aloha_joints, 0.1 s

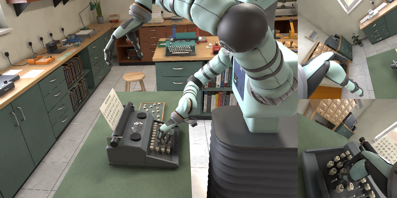R joints 39 28 -68 115 25 -81 83, 388 25 69, 19 11 -98, 84 49 22, 8, tips 13 25 105, 13 54 106, 5 36 62. L joints 138 72 -99 97 134 -115 115, 469 241 544, 0 0 -100, -87 -50 0, 81, tips 13 10 103, 18 -89 104, 3 -90 105. Torso joints 321. Base. Camera 306 888 746, 14 -88 -46, -99 -12 -7
[2.408, 1.253, -1.726, 1.698, 2.331, -2.003, 2.007, 1.00, 0.013, 0.010, 0.103, 0.018, -0.089, 0.104, 0.003, -0.090, 0.105, 0.689, 0.493, -1.191, 2.008, 0.438, -1.408, 1.447, 0.10, 0.013, 0.025, 0.105, 0.013, 0.054, 0.106, 0.005, 0.036, 0.062, 0.321, 0.000, 0.000, 0.000]

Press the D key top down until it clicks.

[2.408, 1.253, -1.725, 1.698, 2.331, -2.003, 2.007, 1.00, 0.013, 0.010, 0.103, 0.018, -0.089, 0.104, 0.003, -0.090, 0.105, 0.689, 0.493, -1.191, 2.008, 0.438, -1.409, 1.447, 0.02, 0.013, 0.030, 0.105, 0.013, 0.049, 0.106, 0.006, 0.036, 0.062, 0.321, 0.000, 0.000, 0.000]
